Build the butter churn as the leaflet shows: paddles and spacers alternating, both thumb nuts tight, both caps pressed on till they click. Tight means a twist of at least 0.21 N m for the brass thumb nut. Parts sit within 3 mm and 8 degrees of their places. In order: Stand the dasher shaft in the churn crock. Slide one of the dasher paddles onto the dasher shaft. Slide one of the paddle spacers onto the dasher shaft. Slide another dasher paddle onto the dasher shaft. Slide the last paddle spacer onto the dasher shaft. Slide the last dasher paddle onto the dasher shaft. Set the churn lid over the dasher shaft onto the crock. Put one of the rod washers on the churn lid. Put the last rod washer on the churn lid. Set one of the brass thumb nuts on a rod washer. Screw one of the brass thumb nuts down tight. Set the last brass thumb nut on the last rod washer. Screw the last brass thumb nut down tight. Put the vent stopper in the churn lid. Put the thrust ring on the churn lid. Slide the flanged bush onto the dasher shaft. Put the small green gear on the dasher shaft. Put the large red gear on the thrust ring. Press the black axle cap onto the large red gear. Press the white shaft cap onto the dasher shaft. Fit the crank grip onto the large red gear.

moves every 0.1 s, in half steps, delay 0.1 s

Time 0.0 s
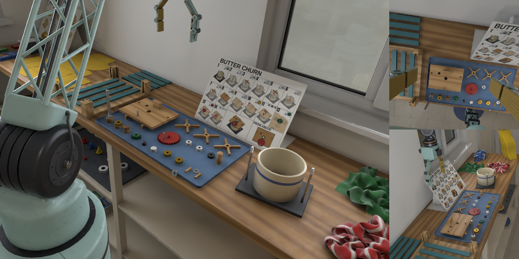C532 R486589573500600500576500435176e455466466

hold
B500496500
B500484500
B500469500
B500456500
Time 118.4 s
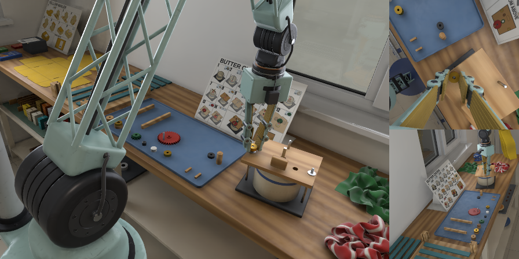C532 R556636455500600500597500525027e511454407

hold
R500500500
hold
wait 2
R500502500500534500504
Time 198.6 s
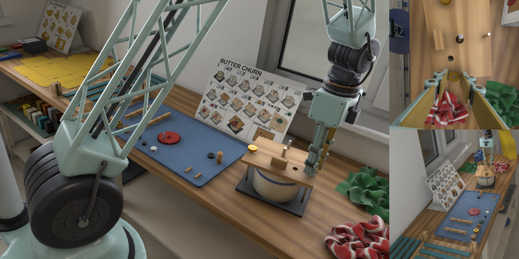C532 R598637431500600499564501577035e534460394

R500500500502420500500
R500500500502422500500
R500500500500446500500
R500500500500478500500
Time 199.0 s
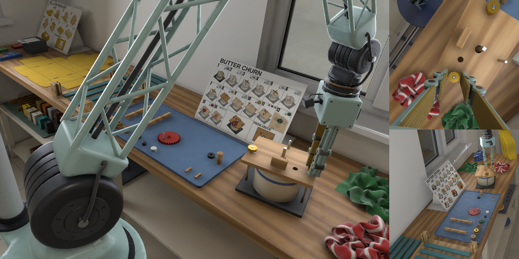C532 R598637431500600500503500600035e534460394

R500500500500496500500
R500500500500500500487
R500500500
hold
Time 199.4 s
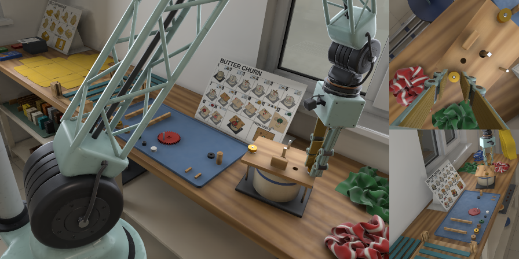C532 R598637431500600500498500600033e534460394

hold
hold
R500500500500500500492
hold
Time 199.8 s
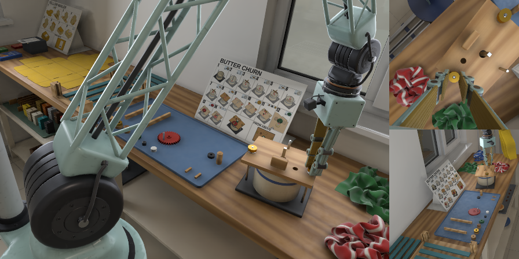C532 R598637431500600500498500600027e534460394

hold
R500500500500534500500
R500500500500568500500
R500500500500580500500
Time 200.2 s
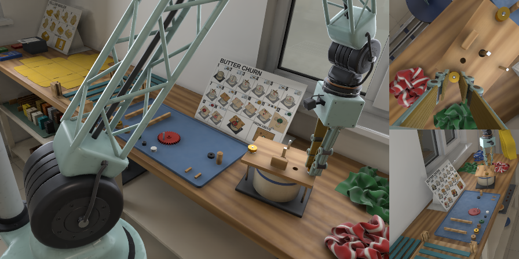C532 R598637431500600500516500599027e534460394

R500500500500580500500
R500500500498580500500
R500500500498578500500
R500500500498578500500
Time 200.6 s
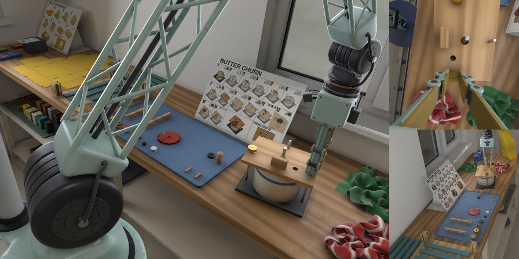C532 R598637431499600500569501572027e534460394

R500500500500580500500
R500500500500580500500
R500500500498580500500
R500500500498580500500
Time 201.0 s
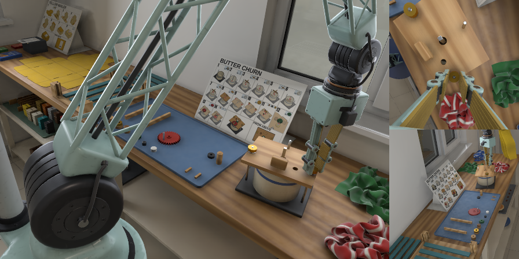C532 R598637431499600500598501520027e534460394

R500500500500578500500
R500498500500578500500
R500498500500580500500
R500498500500580500500
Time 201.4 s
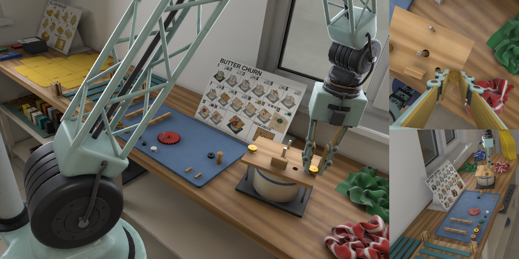C532 R598637431499600500592500461027e534460394

R500498500500580500500
R500498500498580500500
R500498500498580500500
R500498500500578498500
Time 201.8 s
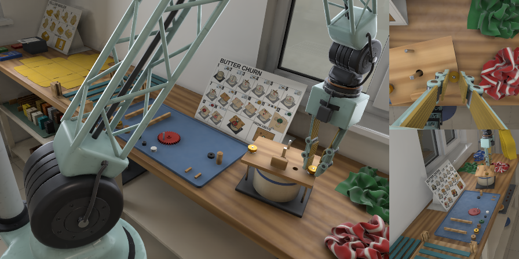C532 R598637431499600500553500415027e534461394

R500498500500578498500
R500498500498580498500
R500498500498580500500
R500498500500580500500
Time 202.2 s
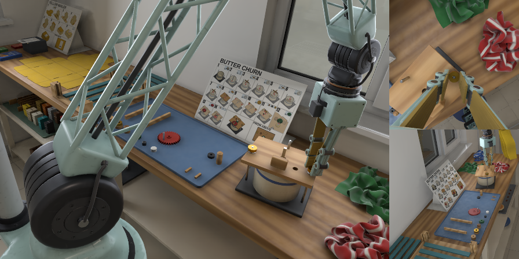C532 R598637431500600499496499400027e534460394

R500498500500578500500
R500498500500578500500
R500498500500580500500
R500498500500580500500
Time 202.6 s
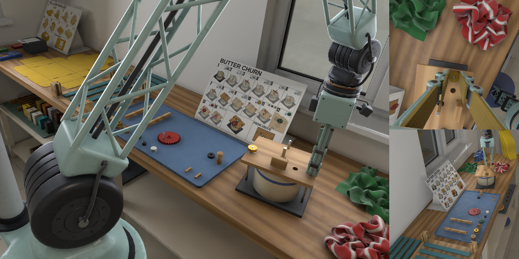C532 R598637431499600500440499420027e534460394

R500498500498580500500
R500498500498580500500
R500498500500578500500
R500498500500578500500
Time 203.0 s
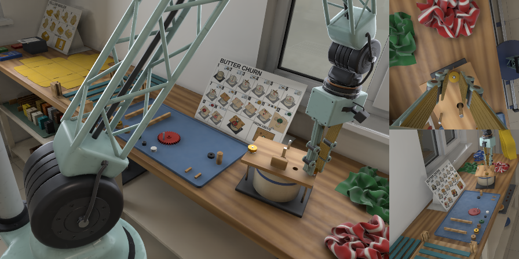C532 R598637431499600499405499468027e534461394

R500498500500580500500
R500498500500580500500
R500498500500580498500
R500498500500580498500
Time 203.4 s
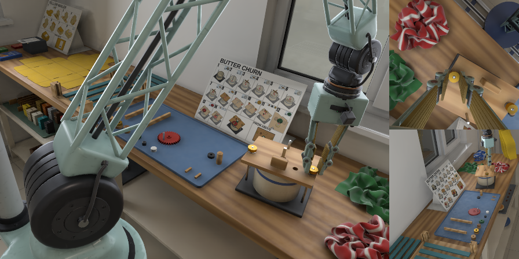C532 R598637431499600500404499528027e534460394

R500498500500578500500
R500498500500558500500
R500498500498526500500
hold
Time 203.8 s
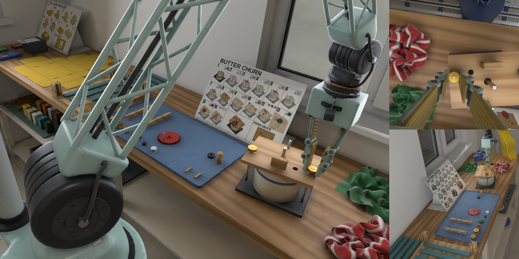C532 R598637431499600500428500569027e534461394

R500498500500500500500
hold
R500498500500500500510
R500498500500500500508
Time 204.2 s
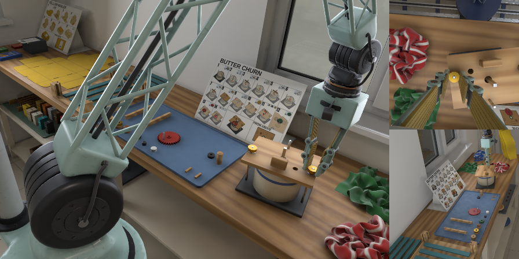C532 R598637431499600500428500570027e534461394

hold
hold
hold
R500500500500478500500
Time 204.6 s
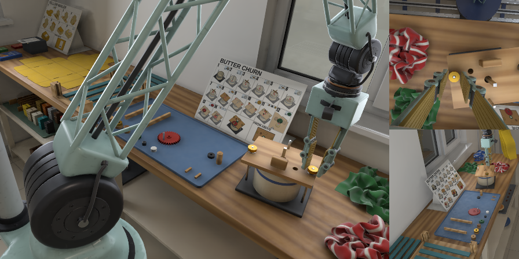C532 R598637431499600500428500570035e534460394

R500500500500446500500
R500500500500426500500
R500500500500420500500
R500500500500420500500
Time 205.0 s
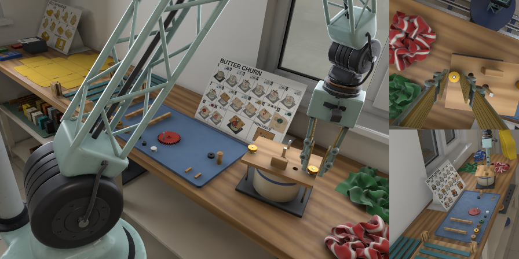C532 R598637431500600499406500535035e534460394

R500500500500420500500
R500500500500420502500
R500500500500422502500
R500500500502422500500
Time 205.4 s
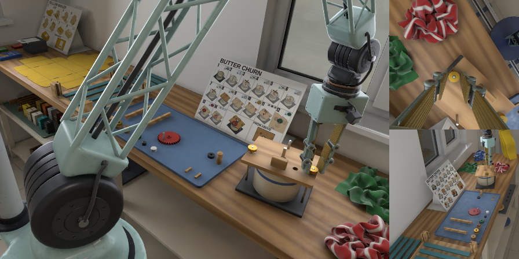C532 R598637431499600499403499475035e534460394

R500500500502420500500
R500500500500420500500
R500502500500422500500
R500500500500422502500
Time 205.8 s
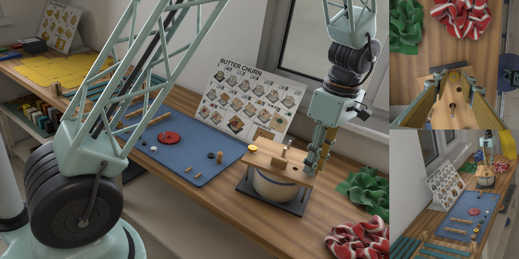C532 R598637431500600500434499425035e534460394

R500500500500420502500
R500500502500420500500
R500500500500420500500
R500500500500420500500
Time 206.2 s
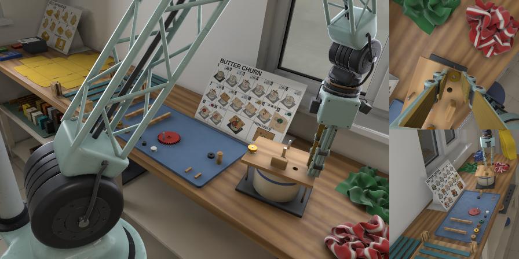C532 R598637431500600499489499401035e534460394

R500502500500422500500
R500500498500422500500
R500500500500420500500
R500500500500420502500
